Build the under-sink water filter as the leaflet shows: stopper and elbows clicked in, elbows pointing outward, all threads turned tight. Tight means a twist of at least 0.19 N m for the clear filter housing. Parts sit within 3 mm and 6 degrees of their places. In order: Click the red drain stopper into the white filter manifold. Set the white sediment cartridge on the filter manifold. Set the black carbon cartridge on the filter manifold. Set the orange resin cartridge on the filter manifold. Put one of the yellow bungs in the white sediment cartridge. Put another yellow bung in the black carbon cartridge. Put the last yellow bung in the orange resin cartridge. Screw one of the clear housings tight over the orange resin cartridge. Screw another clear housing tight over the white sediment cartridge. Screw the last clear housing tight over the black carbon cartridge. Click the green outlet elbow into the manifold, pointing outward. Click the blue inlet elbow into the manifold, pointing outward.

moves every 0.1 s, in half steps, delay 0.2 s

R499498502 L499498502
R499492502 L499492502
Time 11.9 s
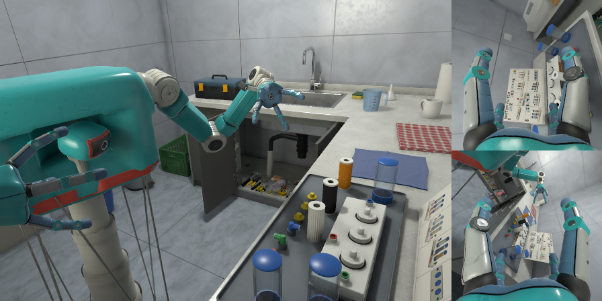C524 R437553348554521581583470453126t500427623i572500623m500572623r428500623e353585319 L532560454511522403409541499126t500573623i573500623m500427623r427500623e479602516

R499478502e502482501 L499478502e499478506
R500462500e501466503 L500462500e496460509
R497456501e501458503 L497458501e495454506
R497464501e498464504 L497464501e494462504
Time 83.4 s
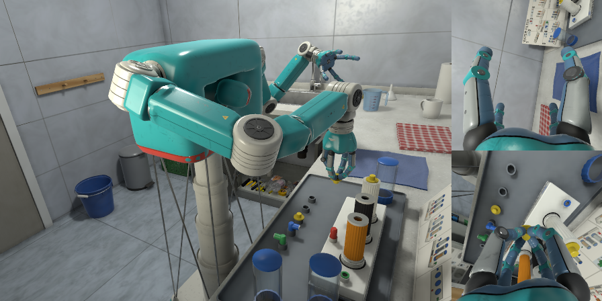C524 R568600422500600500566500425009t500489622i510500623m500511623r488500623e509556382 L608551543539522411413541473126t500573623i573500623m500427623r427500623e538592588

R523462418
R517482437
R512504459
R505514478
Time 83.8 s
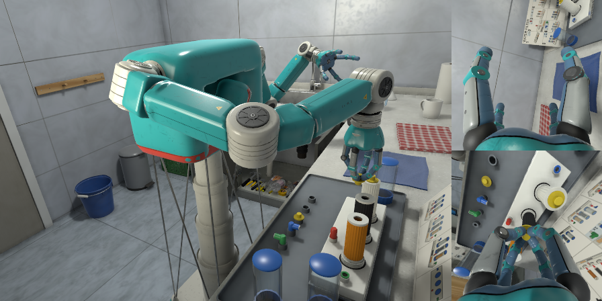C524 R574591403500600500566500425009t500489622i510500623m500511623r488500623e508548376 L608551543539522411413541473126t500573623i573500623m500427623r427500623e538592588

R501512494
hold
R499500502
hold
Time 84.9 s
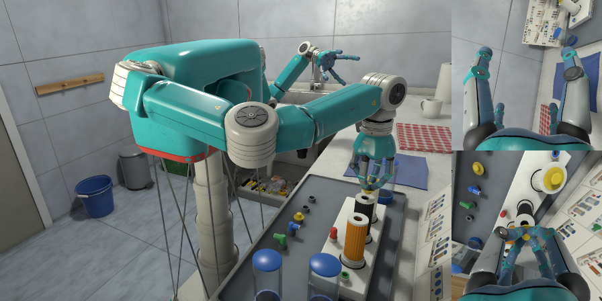C524 R575593397500600500566500425009t500489622i510500623m500511623r488500623e508549375 L608551543539523411413541473126t500573623i573500623m500427623r427500623e538592588

R497518501
R500514500
R499510502
R499506502
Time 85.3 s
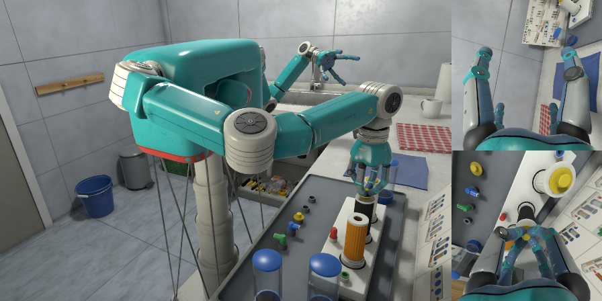C524 R575598398500600500566500425009t500489622i510500623m500511623r488500623e507551375 L608551543539523411413541473126t500573623i573500623m500427623r427500623e538592588

hold
hold
Ri485499491m499484491r517499490
Rt500508496i488500494m499488493r513500493
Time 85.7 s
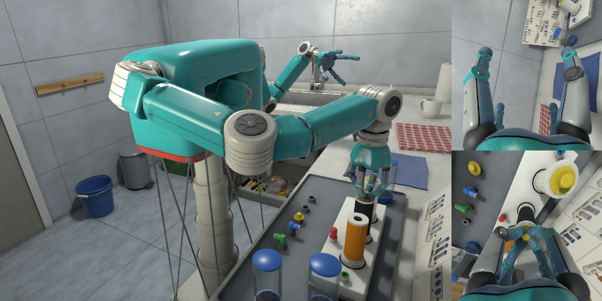C524 R575599398500600500566500425009t500489623i510500623m500511623r488500623e507552375 L608551543539523411413541473126t500573623i573500623m500427623r427500623e538592588

Rt500503499i496500498m500496498r504500498
Rt500499500i501500500m500501500r499500500
Rt500498500i502500500m500502500r498500500
Rt500497500i503500500m500503500r497500500
R499496502t500496500i504500500m500504500r496500500
R499494502t500495500i506500500m500506500r495500500
R499478502
R494466504t500497500i505500500m500504500r497500500e500480491
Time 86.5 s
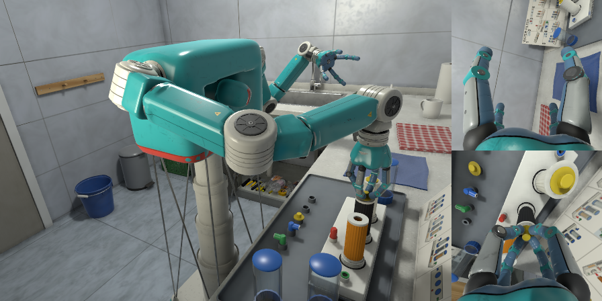C524 R575599398500600500566500425017t500484623i514500623m500515623r484500623e507552375 L608551543539523411413541473126t500573623i573500623m500427623r427500623e538592588

R472480523i503500500
R449502545
R432526559
R424540567
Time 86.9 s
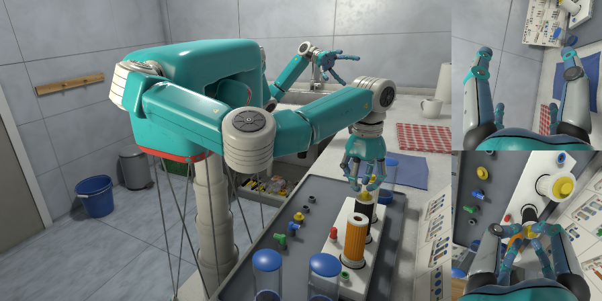C524 R572595400500600500566500425025t500481623i519500623m500519623r481500623e506550373 L609551543539522411413541473126t500573623i573500623m500427623r427500623e538592588

R422550571500500500500
R425556569
R432562564
R441566554
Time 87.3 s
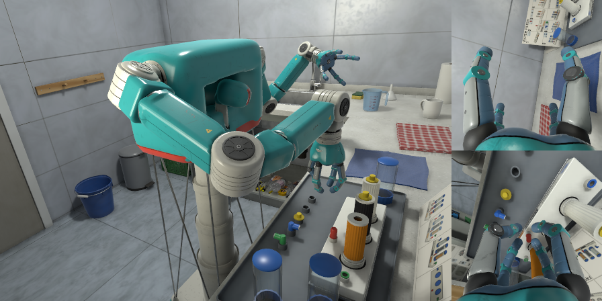C524 R554605416501600499566499425026t500481623i520500623m500520623r481500623e500561371 L608551543539522411413541473126t500573623i573500623m500427623r427500623e538592588

R460564537
R478558521e485528509
R491540509e491514505
R497520503
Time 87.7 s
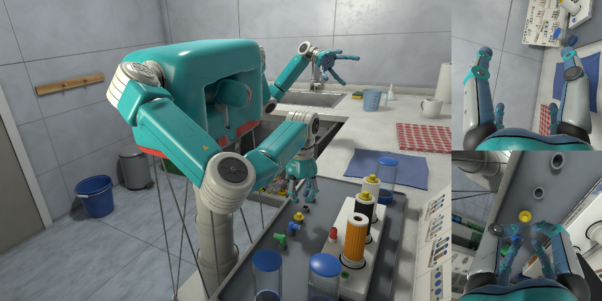C524 R543620426500600499566499425026t500481623i520500623m500520623r481500623e495572374 L608551543539522411413541473126t500573623i573500623m500427623r427500623e538592588

R499508502
R500500500
hold
hold
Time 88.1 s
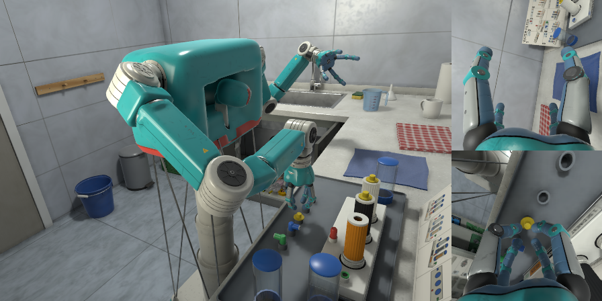C524 R542625427500600499566499425026t500481623i520500623m500520623r481500623e493574375 L608551543539523411413541473126t500573623i573500623m500427623r427500623e538592588

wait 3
R500512500
R502528501502500501500
R501532503
R499528502t500504500i496500500m500495500r504500500
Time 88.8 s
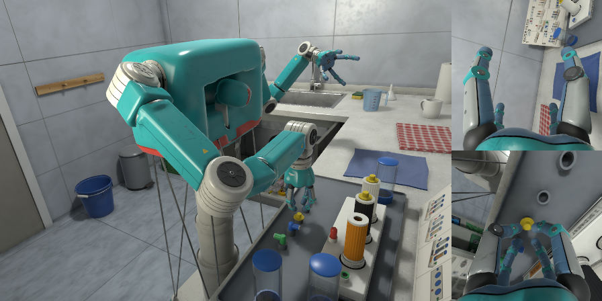C524 R543627427500600500566500425026t500481623i520500623m500520623r481500623e493575375 L608551543539523411413541473126t500573623i573500623m500427623r427500623e538592588

R499520502t500505500i495500500r505500500
R500512500i495500500m500494500r505500500
Rt500505500i494500500m500494500r505500500
R499500502t500505500i494500500m500494500r505500500
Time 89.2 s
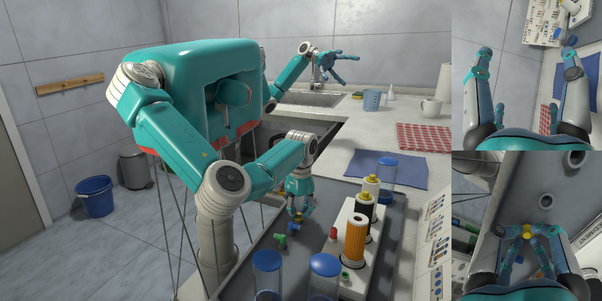C524 R543633427500600500566500425019t500484623i517500623m500516624r484500623e492577376 L608551543539523411413541473126t500573623i573500623m500427623r427500623e538592588

R499498502i494500500m500494500r505500500
Rt500499500i494500500m500498499
Rt500503499i495500498m500494497r505500498
Rt500507496i490500494m500488493r511500494
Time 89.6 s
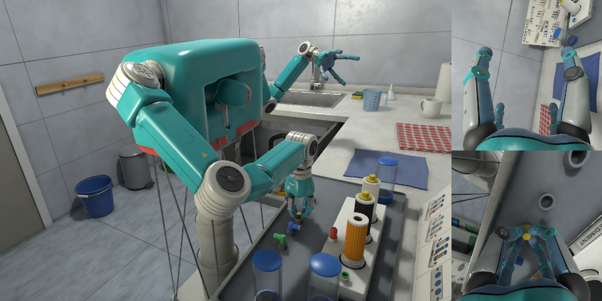C524 R543633427500600500566500425011t500488623i512500624m500513624r487500624e492578376 L608551543539523411413541473126t500573623i573500623m500427623r427500623e538592588

R497496501t500511494i485500490m500483490r516500490
R497482501t500508496i488500493m500486493r513500493
R500464500m500487493
R502444495
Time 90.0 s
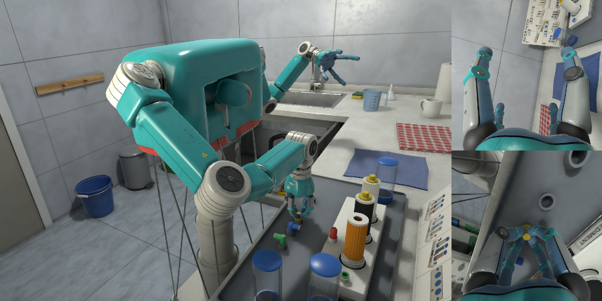C524 R543633427500600500566500425009t500489623i511500623m500511623r488500623e492578376 L608551543539523411413541473126t500573623i573500623m500427623r427500623e538592588

R504428486
R509418469
R517414453
R523420438e504444462
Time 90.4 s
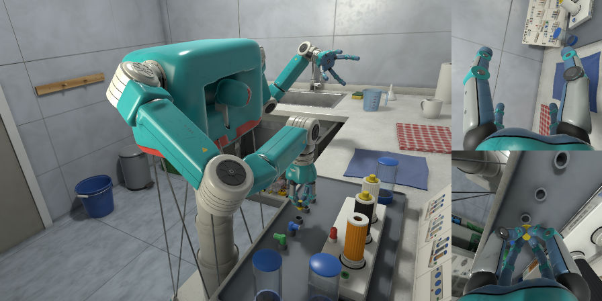C524 R544620425500600500566500425009t500489623i511500623m500511623r488500623e494573374 L608551543539522411413541473126t500573623i573500623m500427623r427500623e538592588

R528428427e503424455
R530438417e498430460
R532444414e492448468
R532450414e493458477
